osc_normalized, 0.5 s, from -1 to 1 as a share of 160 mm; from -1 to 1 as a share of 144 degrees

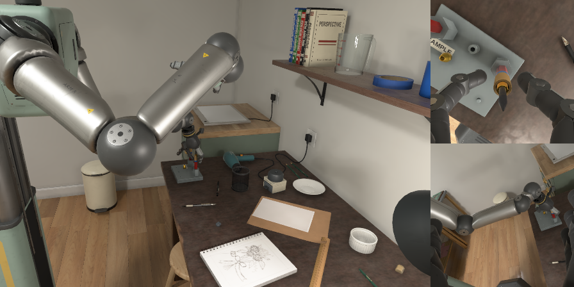R 496 -57 1354, -11 96 -25, 92 1 -38, 126, tips 0 -75 145, 23 74 147, 0 74 147, -23 74 147. L 574 363 870, 24 18 -95, 56 -83 -2, 32, tips 0 25 145, 23 -103 129, 0 -24 146, -23 -101 131. Base. Camera 313 -984 1520, 24 89 -38, 97 -25 3

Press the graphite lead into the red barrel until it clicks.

[0.000, 0.002, 0.000, 0.000, 0.000, 0.000, -1.00, 0.000, 0.000, 0.000, 0.000, 0.000, 0.000, 0.000, 0.000, 0.000, 0.000, 0.000, 0.000, 0.007, 0.004, -0.135, -0.066, 0.085, 0.001, 0.49, 0.000, 0.000, 0.000, 0.000, 0.000, 0.000, 0.000, 0.000, 0.000, 0.000, 0.000, 0.000, 0.000, 0.000, 0.000]
